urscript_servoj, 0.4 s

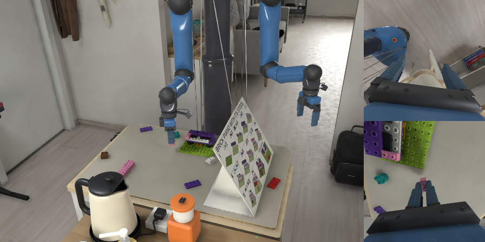R joints 21 -6 110 0 -104 74, 375 -328 79, 0 -1 -100, 100 -9 0, 14. L joints 14 -2 114 0 -112 -93, 406 301 125, 0 0 -100, 98 20 1, 94. Torso joints 764. Base. Camera 1739 -419 938, -87 9 -49, 14 99 -6
servoj([0.3587, -0.1078, 1.9178, -0.0066, -1.8087, 1.2963]) # right
rq_move(216) # right
servoj([0.2529, -0.0269, 1.9813, -0.0035, -1.9484, -1.6196]) # left
rq_move(0) # left
set_torso([0.764])
set_base([0.000, 0.000, 0.0000])

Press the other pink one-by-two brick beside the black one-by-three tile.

servoj([-0.0020, -0.1511, 2.0098, 0.0030, -1.8563, 0.9558]) # right
rq_move(254) # right
